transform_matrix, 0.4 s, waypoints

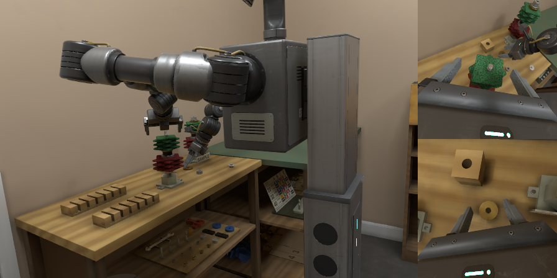R 588 -243 29, 54 19 -82, 32 -95 0, 68. L 515 -18 225, 55 -57 -62, -72 -69 0, 110. Base. Camera -313 910 418, 55 -82 -19, -84 -55 -6
right matrix: 0.775 0.324 0.542 0.588 0.266 -0.946 0.186 -0.243 0.573 0.000 -0.819 0.029; gripper: 0.068
left matrix: 0.428 -0.719 0.547 0.515 -0.445 -0.695 -0.566 -0.018 0.787 -0.001 -0.617 0.225; gripper: 0.110
base: 0.000 0.000 0.000

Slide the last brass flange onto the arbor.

right matrix: 0.774 0.325 0.543 0.588 0.267 -0.946 0.186 -0.242 0.574 0.001 -0.819 0.017; gripper: 0.040
left matrix: 0.428 -0.720 0.547 0.523 -0.444 -0.694 -0.566 0.081 0.787 -0.001 -0.617 0.219
